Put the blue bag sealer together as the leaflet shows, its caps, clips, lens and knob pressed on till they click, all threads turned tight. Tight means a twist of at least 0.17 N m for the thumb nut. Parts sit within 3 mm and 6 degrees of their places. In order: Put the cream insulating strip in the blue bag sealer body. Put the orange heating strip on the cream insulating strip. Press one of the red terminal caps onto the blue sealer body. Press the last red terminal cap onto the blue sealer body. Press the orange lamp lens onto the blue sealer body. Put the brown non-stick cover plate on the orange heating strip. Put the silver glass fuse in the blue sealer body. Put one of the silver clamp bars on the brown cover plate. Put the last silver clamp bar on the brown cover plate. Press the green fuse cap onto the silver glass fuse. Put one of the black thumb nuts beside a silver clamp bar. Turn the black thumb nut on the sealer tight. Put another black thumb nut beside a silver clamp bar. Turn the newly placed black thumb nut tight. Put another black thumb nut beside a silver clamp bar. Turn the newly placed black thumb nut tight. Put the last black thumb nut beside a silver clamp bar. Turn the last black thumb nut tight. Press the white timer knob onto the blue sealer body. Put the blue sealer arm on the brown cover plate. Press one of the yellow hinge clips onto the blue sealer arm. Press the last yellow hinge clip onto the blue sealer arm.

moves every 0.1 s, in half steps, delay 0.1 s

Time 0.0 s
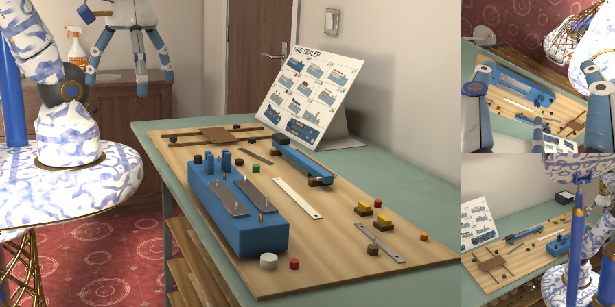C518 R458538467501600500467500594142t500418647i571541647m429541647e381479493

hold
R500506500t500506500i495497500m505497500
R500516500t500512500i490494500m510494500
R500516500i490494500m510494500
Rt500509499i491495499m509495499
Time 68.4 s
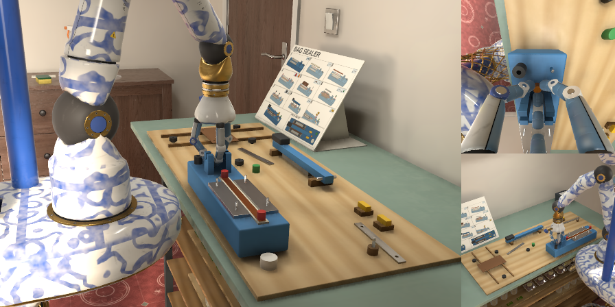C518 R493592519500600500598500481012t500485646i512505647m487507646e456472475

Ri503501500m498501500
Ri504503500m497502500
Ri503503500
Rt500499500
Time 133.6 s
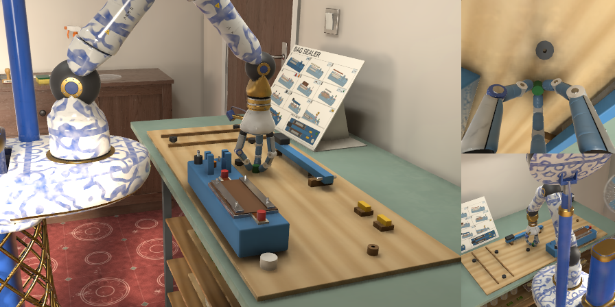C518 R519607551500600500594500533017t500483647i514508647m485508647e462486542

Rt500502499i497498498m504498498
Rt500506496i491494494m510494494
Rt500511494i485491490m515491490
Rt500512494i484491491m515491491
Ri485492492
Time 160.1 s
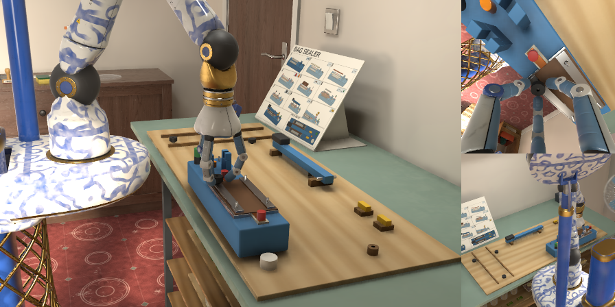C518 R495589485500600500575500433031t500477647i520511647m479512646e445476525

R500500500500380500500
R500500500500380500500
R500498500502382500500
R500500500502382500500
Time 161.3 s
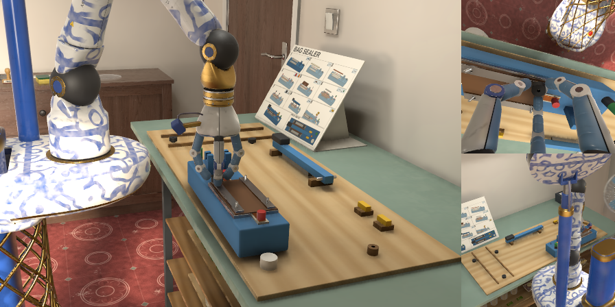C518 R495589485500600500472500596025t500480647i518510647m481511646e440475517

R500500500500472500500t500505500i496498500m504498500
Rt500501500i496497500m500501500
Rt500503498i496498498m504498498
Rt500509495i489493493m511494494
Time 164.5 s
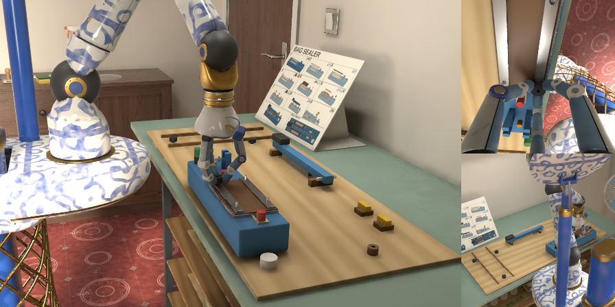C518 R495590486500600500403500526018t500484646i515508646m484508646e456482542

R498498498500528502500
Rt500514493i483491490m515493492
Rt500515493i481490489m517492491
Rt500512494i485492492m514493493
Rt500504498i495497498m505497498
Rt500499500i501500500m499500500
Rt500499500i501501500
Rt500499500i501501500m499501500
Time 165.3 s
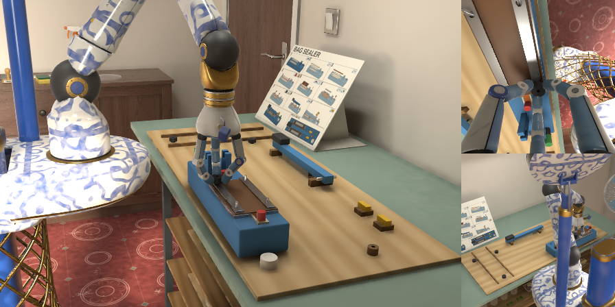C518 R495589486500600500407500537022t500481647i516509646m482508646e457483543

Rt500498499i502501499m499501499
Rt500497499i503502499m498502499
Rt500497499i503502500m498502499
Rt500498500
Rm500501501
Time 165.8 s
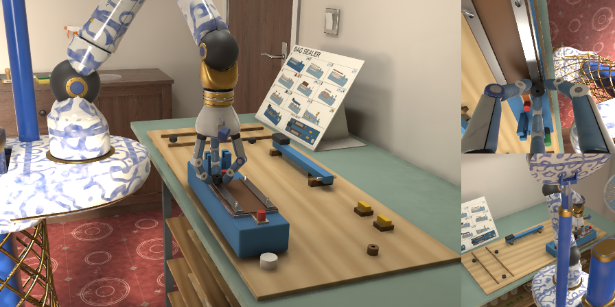C518 R495589485500600500407500537028t500478646i519511646m480510645e457483543

R500500500500492500500t500499501
R500500500500454500500m500501501
R500500500500412500500i501501500
R500498500500390498500
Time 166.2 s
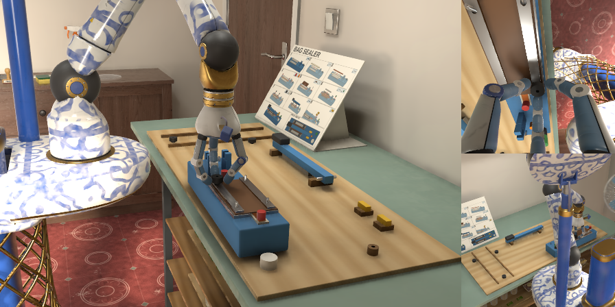C518 R495589486499600500401499517029t500477647i519511646m480511646e455481540

R500498500502386498500
R500498502502386500500
R502500500500384500500
R500500500500384500500
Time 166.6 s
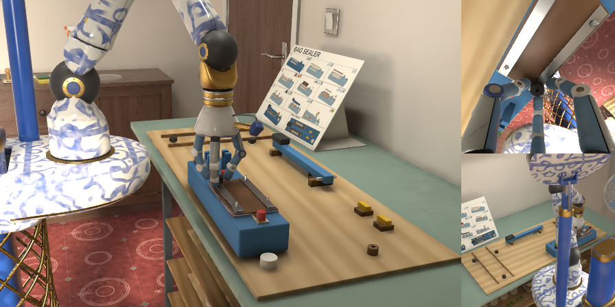C518 R495589486500600500421500439030t500477647i520512646m480511646e451478534

R500500500502386500500
R500500500502386500500
R500498500500386500500
R500498500500386500500
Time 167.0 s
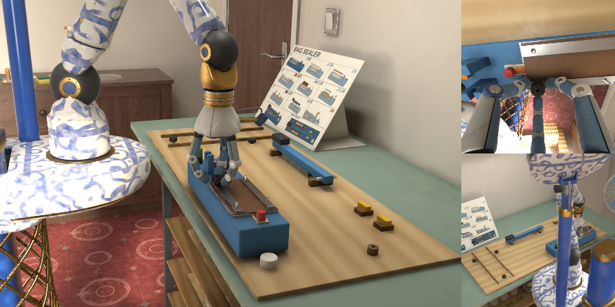C518 R495589486500600500492500400030t500477647i520512646m480511646e447477530

R500500500502386500500
R500500500502386500500
R500500500500386500500
R500500500500386500500
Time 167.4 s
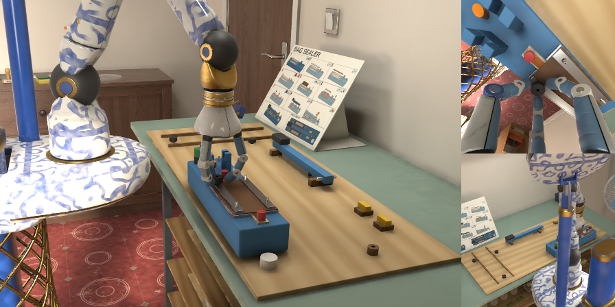C518 R495589486500600500568500426030t500477647i520512646m480511646e445476526

R500500500502386500500
R500500500502384500500
R500498500500386500500
R500498500500386500500
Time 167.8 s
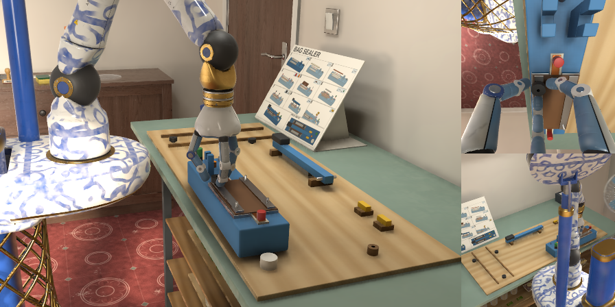C518 R495589486500600500600500500030t500477647i520512646m480511646e443476523

R500500500500386500500
R500500500500384500500
R500500500500386500500
R500500500502386500500
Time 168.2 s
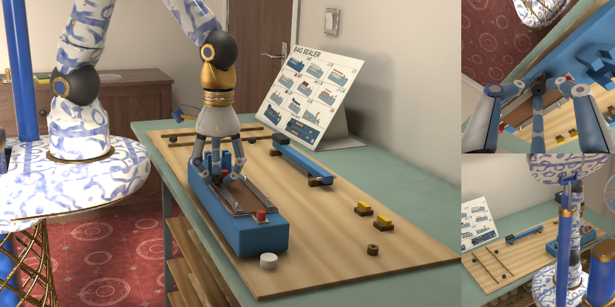C518 R495589486500600500568500574030t500477647i520512646m480511646e441476520

R500500500502386500500t500503500i499499500m502499500
R500500500500386500500t500505500i497498500m504498500
R500500500500392500500t500505500
R500500500500432500500t500505500i497498500m504498500
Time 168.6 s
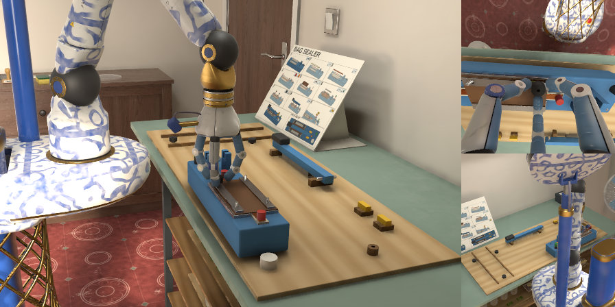C518 R495589486500600500493500600025t500480647i519511646m482510647e440476517

R500500500500474500500t500501500i496498500m504498500
Rm501500500
R498498500500500500500i499499500
Rt500508497i494496497m508496496
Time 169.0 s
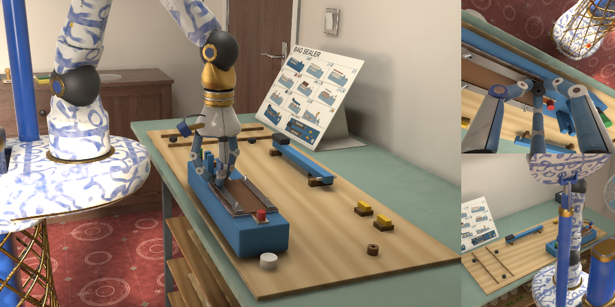C518 R495589486500600500472500596022t500481647i516509647m483509647e440476517

R500500500500508500500t500513494i488493493m515492492
R500500500500546500500t500512495i489493494
R500500500500588500500t500512494i487493493m515491492
R500500500500610500500t500513494i486493492m515490491
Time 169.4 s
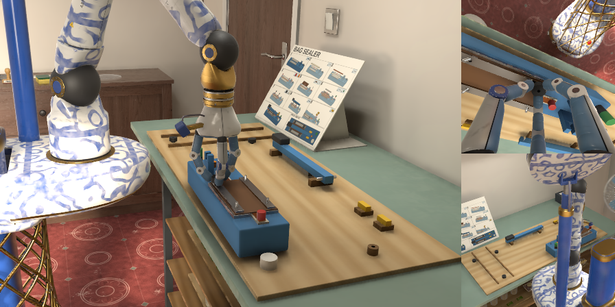C518 R495589485500600500493500600019t500484646i516508646m485509646e441476518

R500498502500614500500t500514493i484492491m516489490
R500498502498614500500t500515493i481491490m518488489
R500498500498616502500t500516492i480491489m519487488
R500498500500616500500
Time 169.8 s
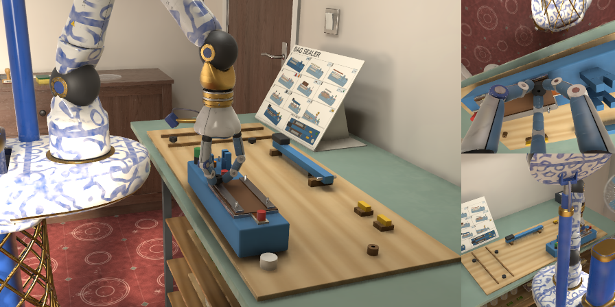C518 R495589485500600500568500573018t500484646i516508646m485509646e442476521

R500498500500616500500
R500498500500614500500
R502500500500614500500
R502498500498614500500
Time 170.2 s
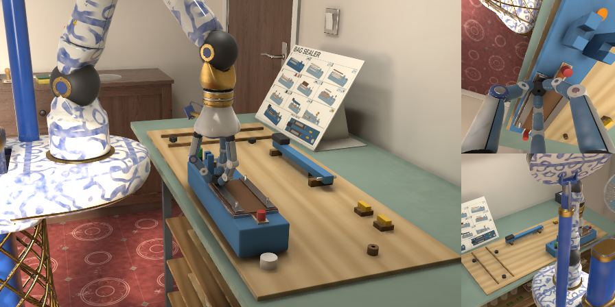C518 R494590486500600500600500500018t500484646i516508646m485508646e444476523

R502498500498616500500
R502498500498616500500
R502498498500614500500
R502498498500614500500
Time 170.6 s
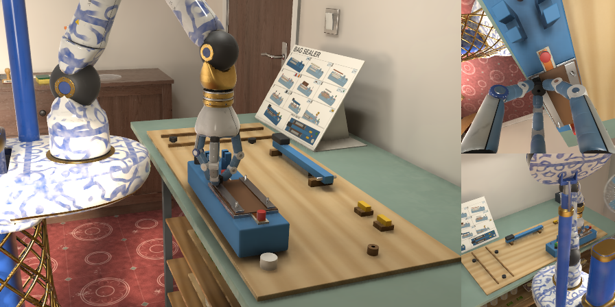C518 R495590486500600500567500426018t500484646i516508646m485508646e446476526

R502498498498616500500
R500498498498616500500
R500498498498614500500i480493489m518488489
R499498496498616500500
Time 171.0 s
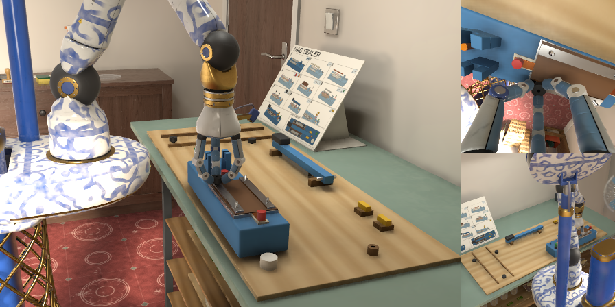C518 R495590486500600501491500400018t500484646i516506646m486510646e448477530

R499498496498616500500i479495489m516485489
R500498498498616500500e518508530
R500498498498616500500i478498489m516484488
R500498498498616500500
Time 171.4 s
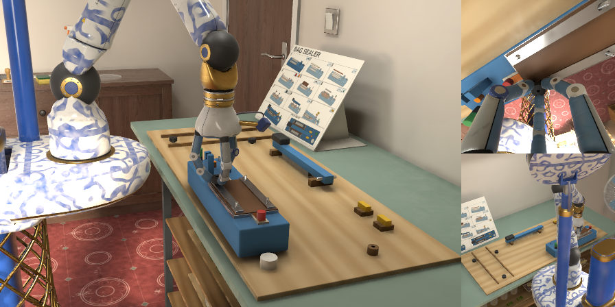C518 R495590486500600500421500439017t500484646i516504645m487511646e452479535

R498498498498616500500i478499489m515481488
R498498498498614500500i477500489m514480488
R498498498498608500500
R498498498500570500500i476503490m513478488
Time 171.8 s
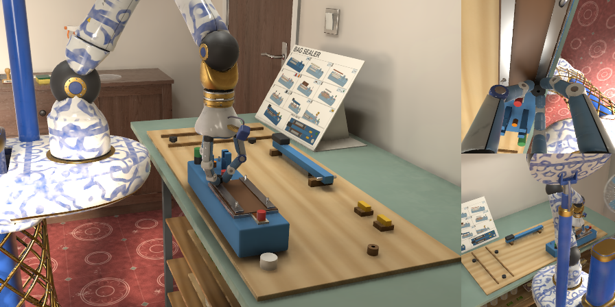C518 R495590486500600500401500516017t500484646i516503645m488513646e456482542

R498498500500528500500i476505490m512476488
Rt501516492i476506490m511474488
hold
Rt501512494i482502492m511481490
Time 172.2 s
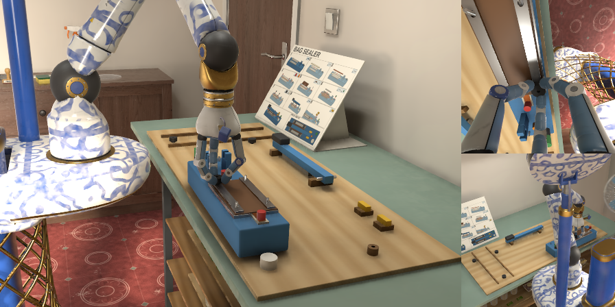C518 R495590485500600500407500537017t500484646i516502645m488513646e457482542

Rt500504498i494501498m504494497
R498498500t500499500i501500500m500501500
Rt500499500i501501500m499500500
Rt500498500i501502500m498500500
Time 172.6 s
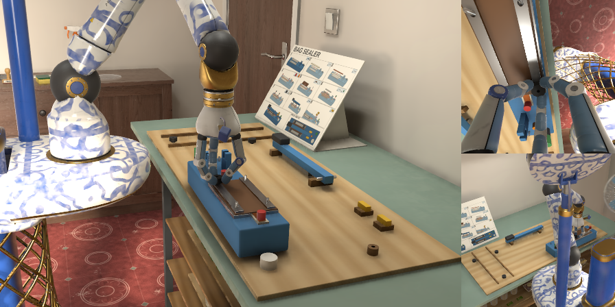C518 R495589485500600500407500537021t500482647i518502645m488515646e457482543

Rt500498500i501503500m497500500
Rt500495499i504505500m494501500
Rt500494500i504507501m494499500
Rt500496500i502507501m495498500
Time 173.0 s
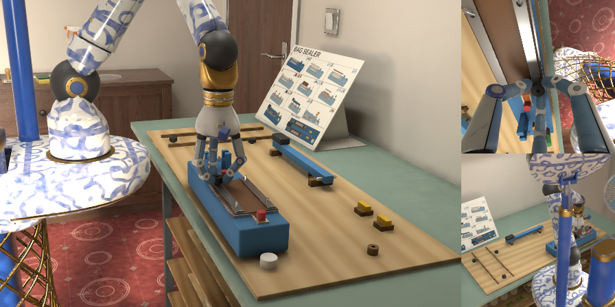C518 R495589485500600500407500537029t500477646i521506645m483515646e457482543

Ri500505501
Rm498498500
hold
Ri500501500
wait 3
R500482500t500499500i501501500m499501500
